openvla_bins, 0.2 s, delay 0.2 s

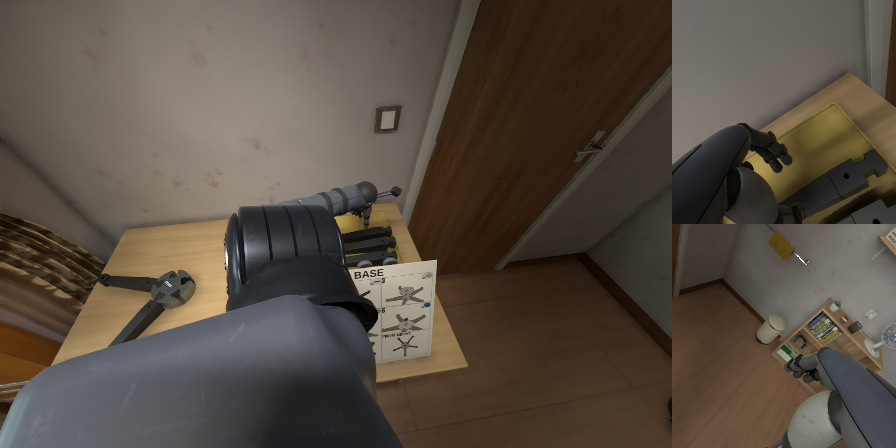R 490 341 13, 0 67 74, 95 -23 21, 96, tips 15 -12 123, 21 106 124, 4 106 125, -13 107 122, -28 104 102. L 105 -17 931, 11 73 68, 15 66 -73, 42, tips 15 -18 125, 23 -76 125, 6 -75 125, -10 -40 66, -21 -39 60. Base. Head 72 48. Camera 787, 0 -67 -74

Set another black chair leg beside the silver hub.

128 128 128 128 128 128 255 128 128 128 128 128 128 128 128 128 128 128 128 128 128 128 128 129 128 128 128 128 111 128 128 128 128 128 128 128 128 128 128 128 128 128 128 128 128 128 128 128 128
